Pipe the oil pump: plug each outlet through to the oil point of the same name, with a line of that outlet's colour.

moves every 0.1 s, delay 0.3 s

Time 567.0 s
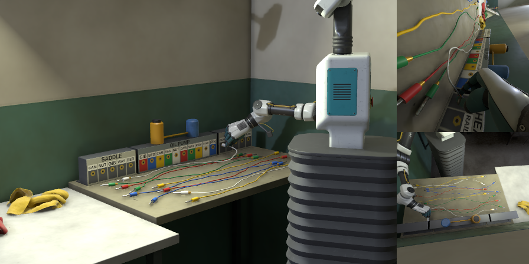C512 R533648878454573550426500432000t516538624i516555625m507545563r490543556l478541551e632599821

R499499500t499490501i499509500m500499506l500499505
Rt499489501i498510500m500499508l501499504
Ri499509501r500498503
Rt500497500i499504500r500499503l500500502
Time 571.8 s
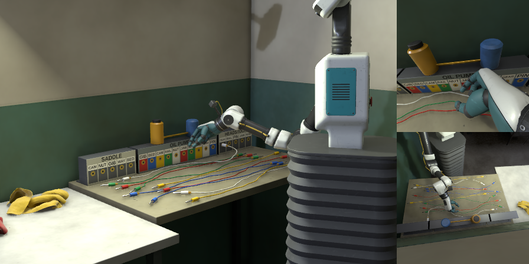C512 R492636829439572467455503589012t515528624i515566625m506543574r490540566l479539560e600625785

B505507507
B513518518
B521531530
B527540538
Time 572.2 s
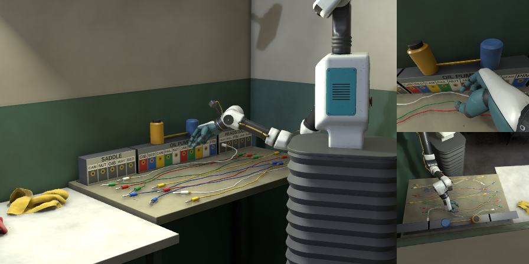C512 R490636828439571466454503589012t515528624i515566625m506543574r490540566l479539560e598625784

B530545543
B530545543
B527541539
B520531530
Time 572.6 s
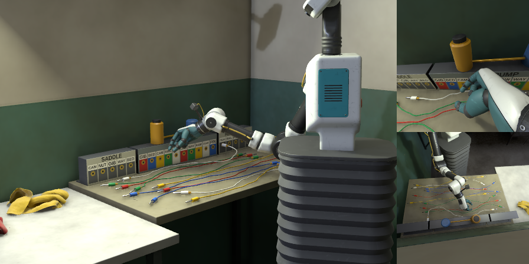C512 R462636800443572460445503583012t515528624i515566625m506543574r490540566l479539560e575625768

B512519519
hold
hold
hold
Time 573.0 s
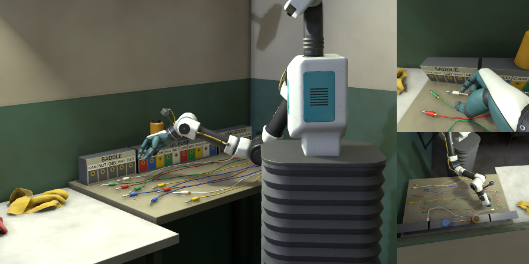C512 R442636775447572455438503578012t515528624i515566625m506543574r490540566l479539560e559625756

R499499499
hold
hold
hold
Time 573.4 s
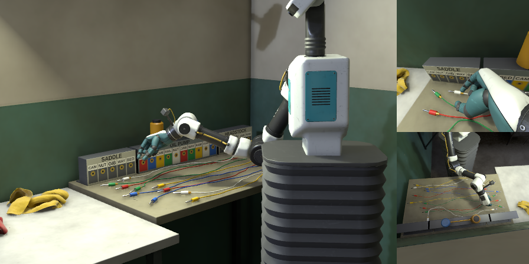C512 R443636776447571455437503578012t515528624i515566625m506543574r490540566l479539560e558625755

hold
hold
hold
R494501501
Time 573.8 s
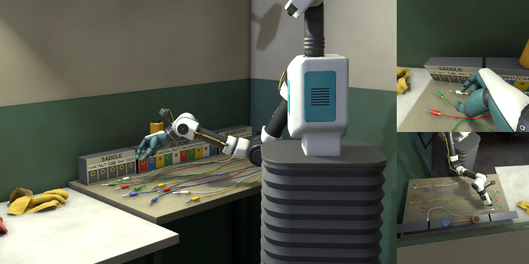C512 R441636774447572455437503578012t515528624i515566625m506543574r490540566l479539560e557625754

R485506503500499500500
R477514505500498500500
R472522507501498500500
R475529506
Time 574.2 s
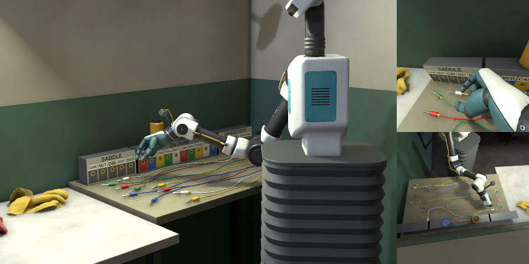C512 R440637775447572455437503578012t515528624i515566625m506543574r490540566l479539560e556625754

R482533504
R491529502500500500500
R497522501
R500514500
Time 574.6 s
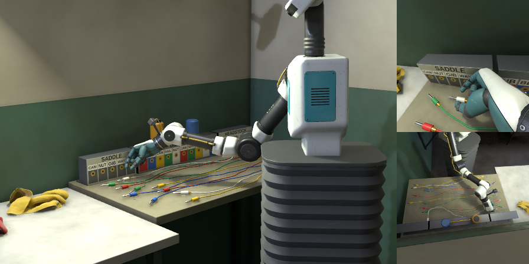C512 R428650778449572454435503576012t515528624i515566625m506543574r490540566l479539560e545619752

R501509499t500505500i500495500
R501504499
Rt500505500
Rt500505500i500494500
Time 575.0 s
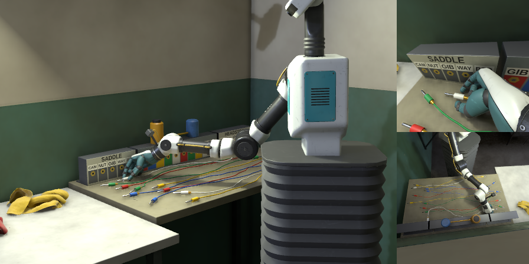C512 R427657779449572453435503576011t515528624i515566625m506543574r490540566l479539560e543618751

hold
R502501498t499504500i500494500
R502500498t500502499i501496499
Rt500506498i501492497m500500498r500500498l500500499
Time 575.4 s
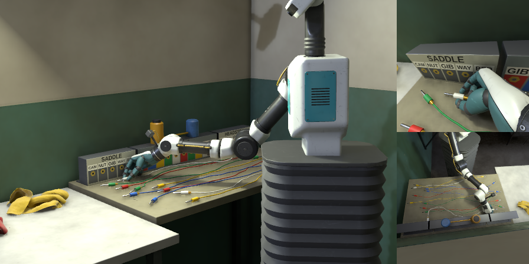C512 R427657779448572454435502576003t515534625i516561626m506543574r490540566l479539560e542618751

R502500498t501511496i502489495m501500497r500500497l500500497
Rt501512496i502489496l501500497
Rt501512496i502489496m500500497r500500497
Rm500500497r500500497l501501497
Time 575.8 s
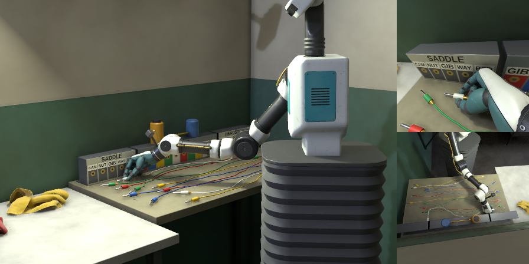C512 R427657779448572454435503576001t516534624i516558625m506543573r490540565l479539559e543618751

Rm500500497
R501498499m500500497r500500497
R503494498500501500500m500500497r500500497l500500498
R507489497500502500500t500509497i501490497m500500497l500500498
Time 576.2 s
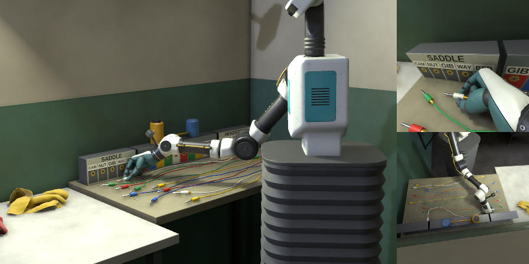C512 R427657779448572453435503576001t516535624i516559625m506543569r490540561l479540555e543618751

R514482498500505501500t500506498i500494498m500500497r500501497l500500498
R521478501500509501500t500505499i500495499m500501498r500501499l500501499
R532476508501514500500r499502500l500501500
R541477515501517500500t501507498i501493498
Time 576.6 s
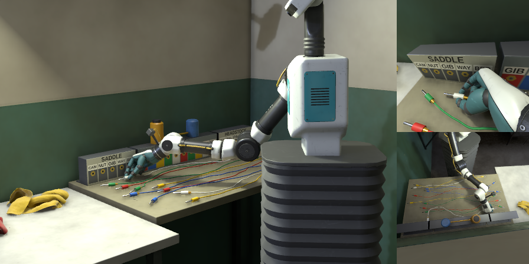C512 R430654778447572455438503579001t515535624i516559625m507544566r490540559l479540553e547621750

R545480520500518500500t501508497i501491497r500501499
R545484523500518500500t501510497i502490497m500500499l500501499
R544487526500517500500t501511497i502490497r500501498
R544489528500517500500t501512496i502489496
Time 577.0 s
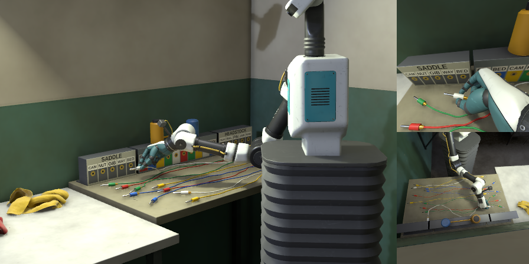C512 R446645785438572470458502591002t515535624i516559626m507544565r490542558l478541553e562628752

R544491529500517500500m500501499l500500499
R543493529500517500500
R542494530501517500500t501511497r500500499
R542495532501517500500
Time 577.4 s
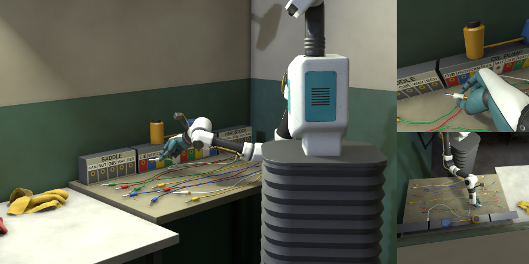C512 R464641797432572486482502598001t515535624i516559625m507545564r490543557l478542552e577628761

R541497532500517500500
R541498533500518499500t501510497i501491497
R539498533500518499500t501511497i501489497
R538499533500517500500t502512496i502489496
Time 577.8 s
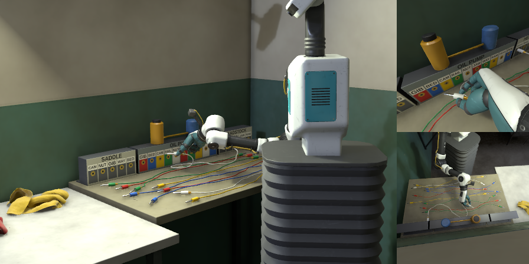C512 R482639811430572504508501600002t515535624i516558625m507545563r490543556l478542551e592622773

R538500534501518500500t502510497i502490497
R537502535501518499500t501506498i501494498
R534503536500518499500t501507498i501493498m500499500r500500501
R532505536500519500500t501508497i501491497
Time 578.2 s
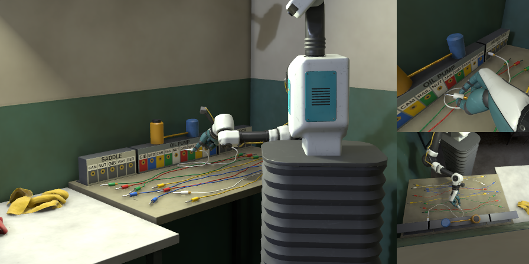C512 R499639827434572522533501594002t516535624i516559626m507545563r490543556l478542551e602610787

R528507535500519500500t501510497i501490497
R523509535500519499500t501509497i501491497r500501499
R514509528500516499500t500505499i500495499r499500500l501500501
R506509520501512499500t500506498i501494498m500500501r500500501
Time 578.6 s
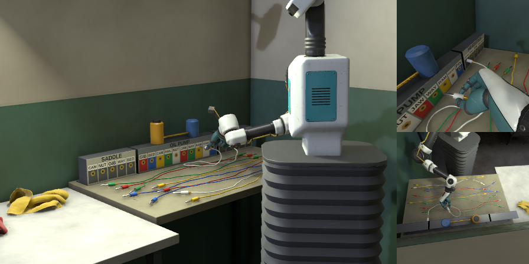C512 R513642843443572539557501582001t516535624i516559626m507545563r490543557l478542551e605598795

R500507514501509500500t500505499m500500502l501499501
R497505508500506500500r500499501l500499501
R498502502m500500502r500499501l500499501
Ri501495499r500499501l500500501
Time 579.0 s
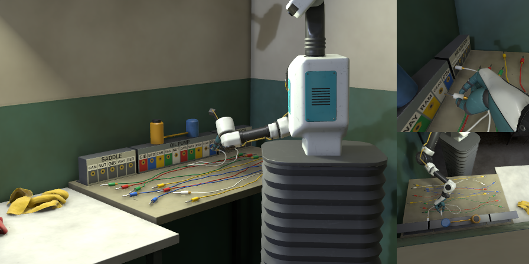C512 R518646854452572550572500569002t516535624i516559626m507545564r490543557l479541552e599606791

Rr500500501l501500501
hold
hold
R498498501500501500500
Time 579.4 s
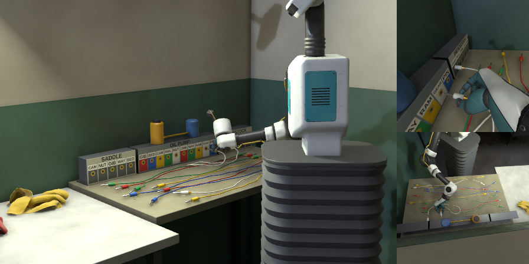C512 R517647855453572551574500568002t516535624i516559626m507544566r490542559l478541553e597608789

R496498502500502499500
R495498502
R496498502
R497498503
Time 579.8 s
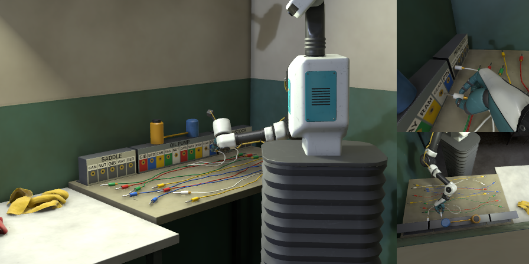C512 R516647856454572551574500567002t516535624i516559626m507544566r490542559l479541553e595609789

R497498502
R497498502
R497498502
R498498501
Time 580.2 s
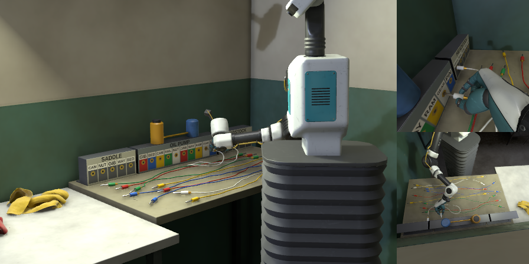C512 R515647857454573551575500567002t516535624i516559626m507544566r490542559l479541553e593610788

hold
hold
R499498500t500507498i501492497m500499501r500500501l500500501
R497499502t501513496i502485495
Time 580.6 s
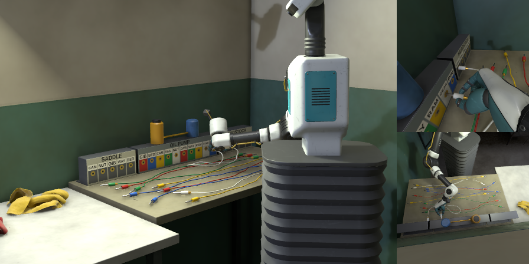C512 R514647858454573551575500566002t516535624i516559626m507544566r490542559l479541553e592610788

R495499504t502521492i504479491m500500499r500500499l500500499
R493499504m500501498r500501497l500501498
R494498503t502521492i502479491
R495498502t501518494i498481492r500500499
R497498500t500506498i498494498r500499501l500499501
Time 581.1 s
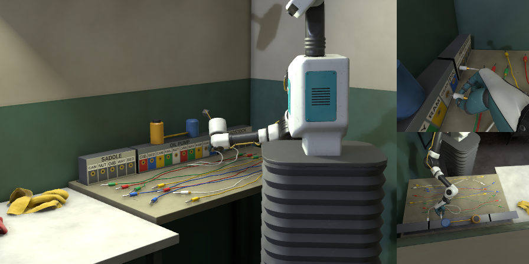C512 R513647859455573552575500566000t516536624i520558626m507544566r490542559l478541553e589611787

R501498498t501499500i502502501m500499501l500499501
R507499492501499501500t500497499i499504500r500500501
R513501487501498501500t500498500i500504500r500500501
R512500489
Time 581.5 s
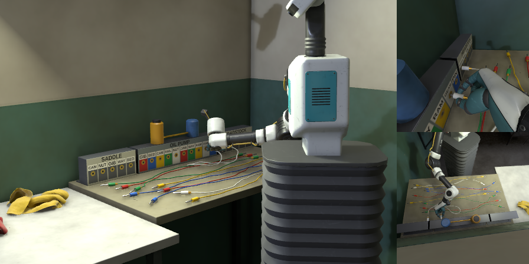C512 R512647860455573552575500566001t516535625i522557626m507545565r490542558l478541552e588612786

R506498495t499504500i497498500m499500509r500498507l501498507
Rt499505500i495496500
Ri496495500r500499506
R499499500t500505499i499495498m500500502r500500502l500500501
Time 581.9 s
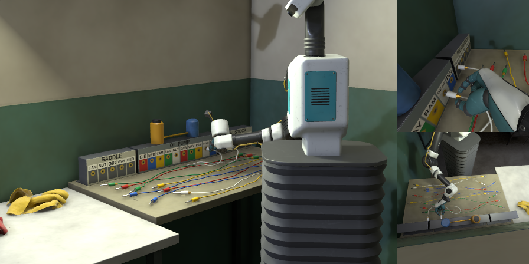C512 R516648856453572551574500568005t516532624i521562626m507544566r490542559l478540553e595609788

R499498500t501513496i502487495m500500498r500501498l500501498
R499498500t500501500i499500500m501500500r500500501l500501500
R498498501t500501500i500498500r500500501
R497499502t501507498i501493498m500500499r500500499l501500499
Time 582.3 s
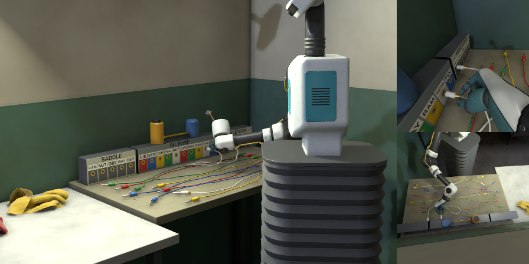C512 R515648857453572551574500568000t515537624i516557626m506544574r490540566l479538560e595609788

R495499503t502513495i502487495m500500497r500500497l501500497
R493499504t502510497i501490497
R492499504t502508498i501492498m500500497r500500497l501500497
R493499504t502506498i501494498m500500497r500500497
